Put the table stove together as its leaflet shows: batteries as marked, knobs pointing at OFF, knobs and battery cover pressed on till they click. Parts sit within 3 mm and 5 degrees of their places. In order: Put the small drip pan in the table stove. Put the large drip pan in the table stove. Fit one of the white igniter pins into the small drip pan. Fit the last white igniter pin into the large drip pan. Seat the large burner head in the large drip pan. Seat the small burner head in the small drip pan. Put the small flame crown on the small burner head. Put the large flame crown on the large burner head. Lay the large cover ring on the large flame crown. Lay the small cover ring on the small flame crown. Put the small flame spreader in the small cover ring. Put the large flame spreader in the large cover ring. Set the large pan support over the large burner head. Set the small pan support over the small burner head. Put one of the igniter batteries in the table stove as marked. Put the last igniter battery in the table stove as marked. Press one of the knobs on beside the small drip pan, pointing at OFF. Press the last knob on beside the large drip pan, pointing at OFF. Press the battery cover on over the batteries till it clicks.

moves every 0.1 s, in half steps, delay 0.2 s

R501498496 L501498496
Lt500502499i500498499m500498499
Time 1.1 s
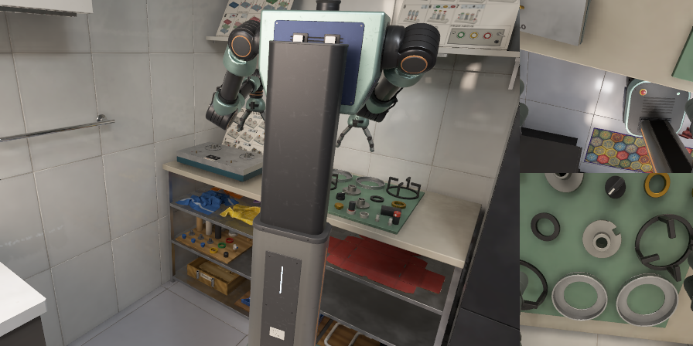C521 R610609637500600500408500539126t500425646i512574647m488574647e598551558 L498599650500600500592500461126t500575645i512426647m488426647e468568581

Lt500510494i500490495m500490495
L501496498t500519488i500480489m500480489
Lt500523483i500476484m500476484
Lt500518485i500480486m500480486
hold
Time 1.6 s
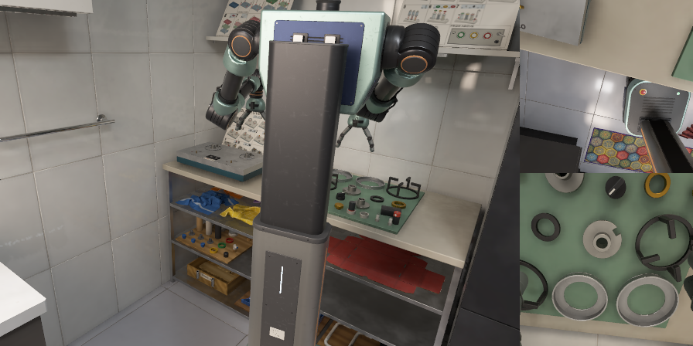C521 R610609637500600499408500539126t500425646i512574647m488574647e598551558 L498599650500600500592500461126t500588638i512413640m488413640e468568581

hold
hold
R502498497 L498498496t500499501i500501500m500501500
R513504492503502500500 L488504496500504500500t500495504i500506503m500506503
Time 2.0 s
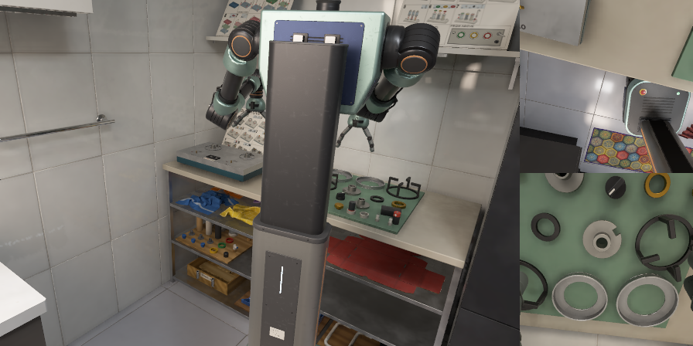C521 R610609637500600499408500539126t500425646i512574647m488574647e598551558 L498599650500600500592500461126t500601626i512398629m488398629e468568582

R526510485503506500500 L474512495500510500500
R546522475506510499500 L450524493500518500500t500495504i500505503m500505503
R561528465508512499500 L430534490502522501500
R570536453510514497500 L414542488502528501500t500491506i500507505m500507505
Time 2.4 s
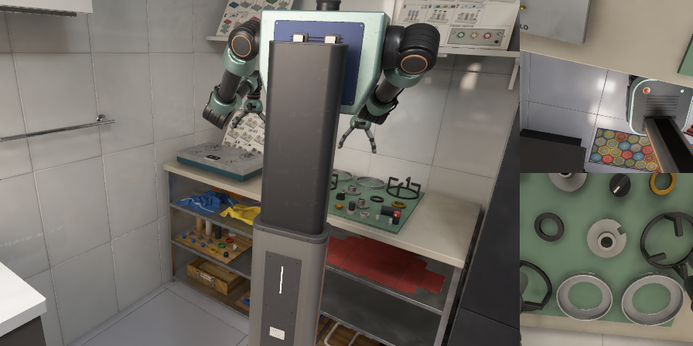C521 R613610636500600501409500541126t500425646i512574647m488574647e599552557 L495601650500600500590499457126t500597629i512405633m488405633e465567581

R568538446510516497500 L411544489500530500500t500501500i500502501m500502501
R557544433511516498500 L413544490500530500500t500495504i500507504m500507504
R545546423513512500500 L422538491500526500500t500503499i500497498m500497498
R533544420510510500500 L440528493500520500500
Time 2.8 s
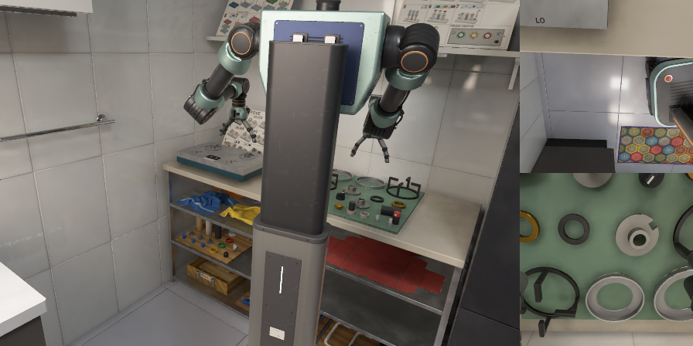C521 R627618627502600507414498551126t500425646i512574647m488574647e603563547 L477610648500600500580500440126t500593633i512409636m488409636e449562576

R526536425508508499500 L462518494502514501500
R520530430507506498500 L481508496t500501499
R516526432506504499500
R518528419504504498500 L501498498500500500500
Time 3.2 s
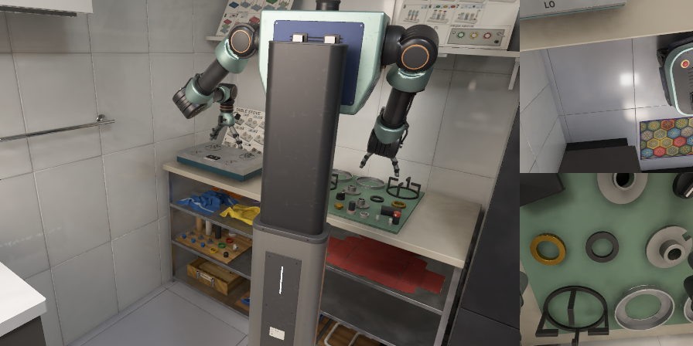C521 R633626612503599515417495556126t500425646i512574647m488574647e603575531 L466616648500600500571500430126t500595632i512406634m488406634e440557572

R521530406504504495500 L502498497
R519530392502504494500
R514524388499502494500
R508520389499500494500
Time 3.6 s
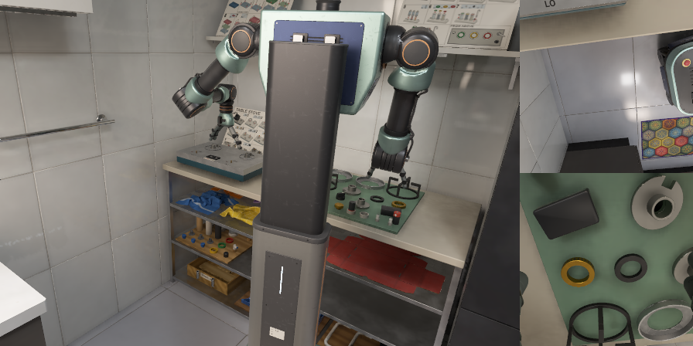C521 R637632595506598518419495558126t500425646i512574647m488574647e602581514 L466616648500600500571500429126t500595632i512406634m488406634e440557572

R502518387498498496500
R495514389497496498500
R491510388495494496500
R485508389494492498500
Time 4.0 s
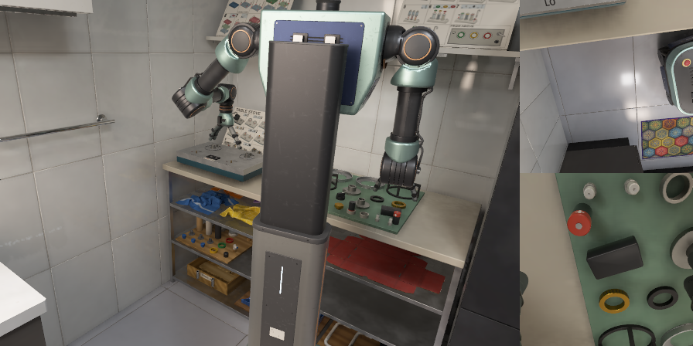C521 R638637572510598517419498558126t500425646i512574647m488574647e602584491 L466616647500600500571500430126t500595632i512406634m488406634e440557572

R480504390493492500500
R473500392492490501500
R469498394493490502500
R467496400493490502500
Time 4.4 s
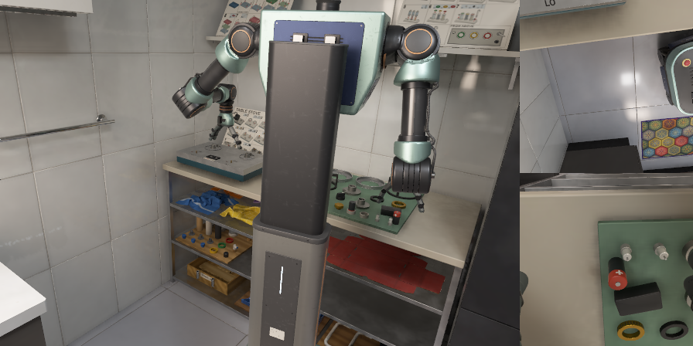C521 R634638549510599513416501554126t500425646i512574647m488574647e602581469 L466616647500600500571500430126t500595632i512406634m488406634e440557572

R464492398492490504500
R462490404491490506500
R459488405490488507500
R462486414490488507500
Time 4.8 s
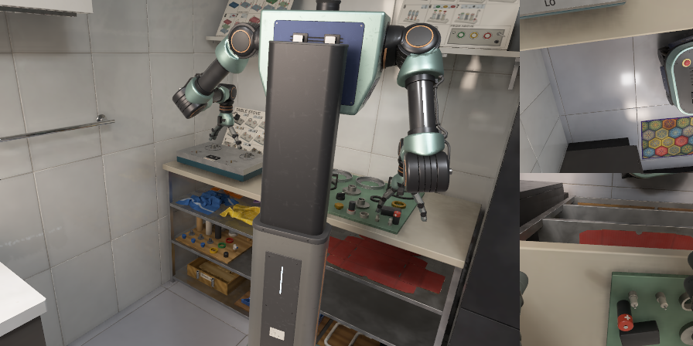C521 R627637529507599509412502547126t500425646i512574647m488574647e601572450 L466616647500600500571500430126t500595632i512406634m488406634e440557572

R464486421490490507500
R471488438492494507500
R480492460494496505500
R490494480
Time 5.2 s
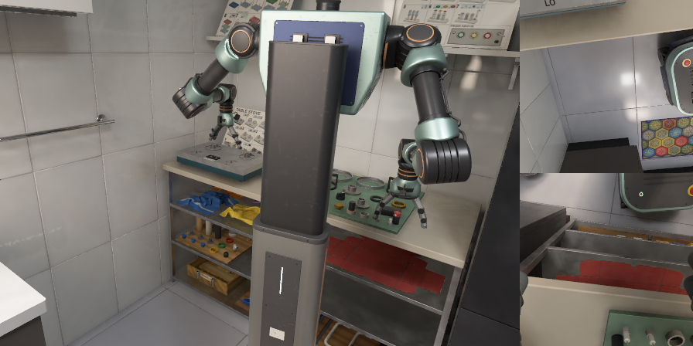C521 R619634512502600502408501540126t500425646i512574647m488574647e602560436 L466616647500600500571500430126t500595632i512406634m488406634e440557572

R498498493
hold
hold
hold
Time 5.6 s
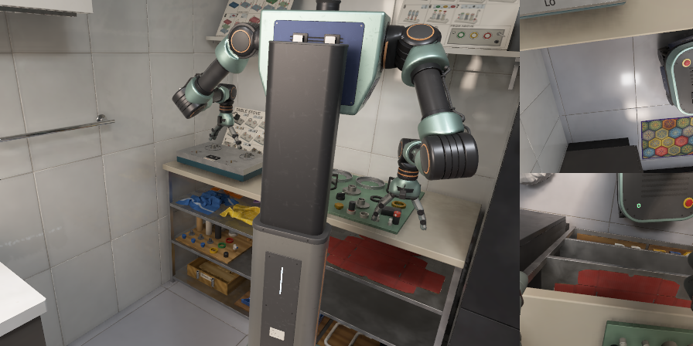C521 R617633508500600500408500539126t500425646i512574647m488574647e602556432 L466616647500600500571500430126t500595632i512406634m488406634e440557572

hold
R501498496 L502496497
hold
hold
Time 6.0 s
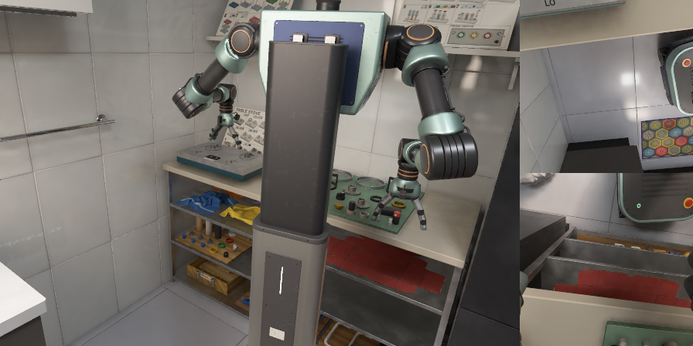C521 R617633508500600500408500539126t500425646i512574647m488574647e602556432 L466616647500600500571500430126t500595632i512406634m488406634e440557572

hold
B500500497
B499501489
B498503477
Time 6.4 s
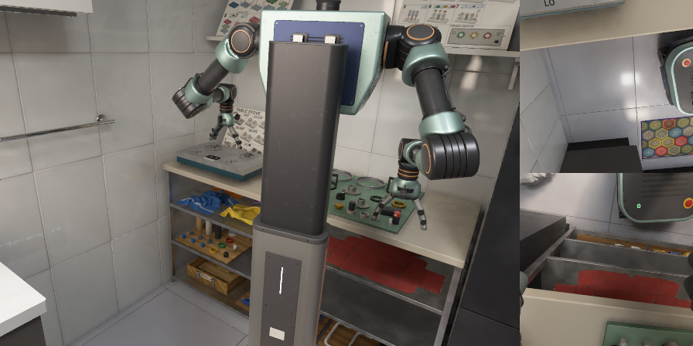C521 R617633508500600500408500539126t500425646i512574647m488574647e602556432 L466616647500600500571500430126t500595632i512406634m488406634e440557572

R501500498 B497505464
B497507452
B496508441
B495509433
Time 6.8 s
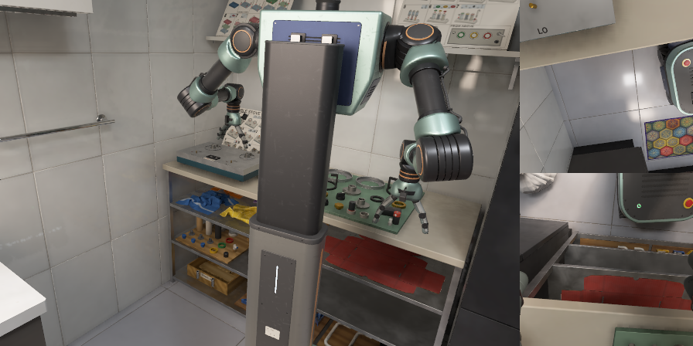C521 R616633502500600500411500546126t500425646i512574647m488574647e597556428 L476616652500600500565500424126t500595632i512406634m488406634e443557577

B495509427
B495510421
B494511417
B494511418
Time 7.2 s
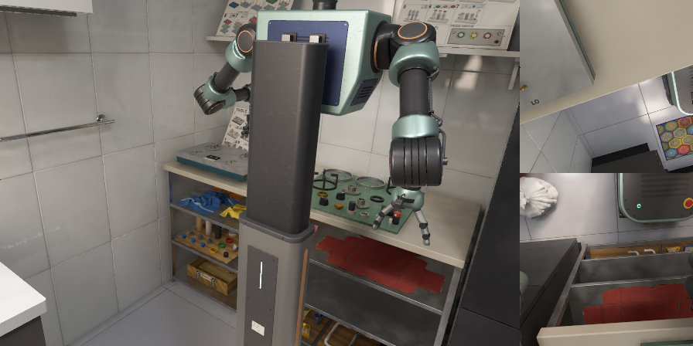C521 R610633487500600500422500562126t500425646i512574647m488574647e579556418 L502616661500600500549500413126t500595632i512406634m488406634e455557593

B494510420
B495509425
B495509429
B496508438
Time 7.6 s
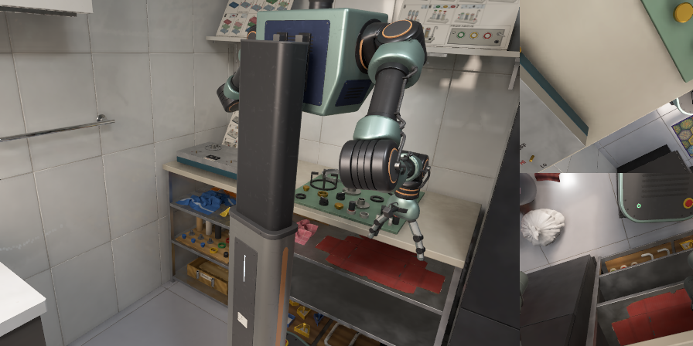C521 R600633470500600500438500579126t500425646i512574647m488574647e554556411 L536616665500600500528500404126t500595632i512406634m488406634e474557610

B496507447
L498498499 B497506458
B498504471
B499502483
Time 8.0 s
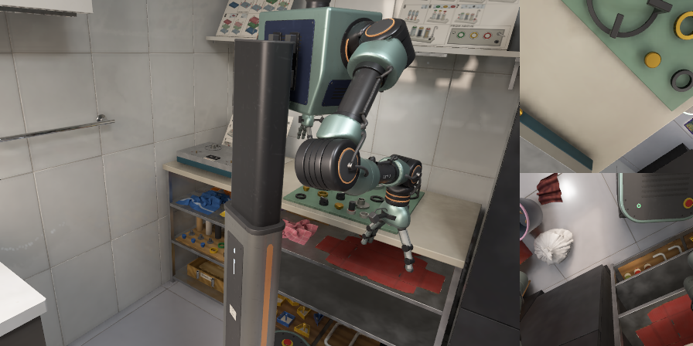C521 R591633460500600500453500588126t500425646i512574647m488574647e534556409 L560616663500600500511500401126t500595632i512406634m488406634e492557620

B499501491
B500502489
B500504479
B500507466
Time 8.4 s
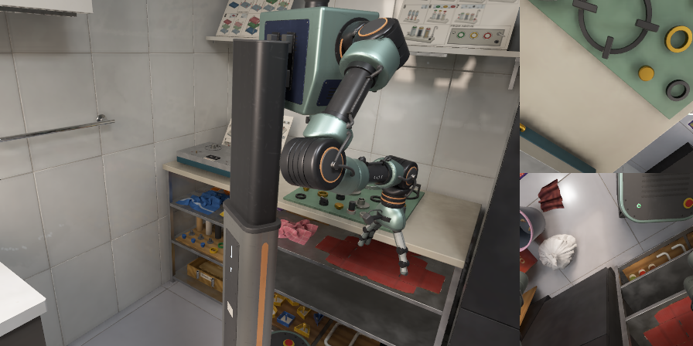C521 R588633457500600500457500590126t500425646i512574647m488574647e527556410 L567616662500600500506500400126t500595632i512406634m488406634e498557622

B500510453
B501513443
B501515433
B501516426
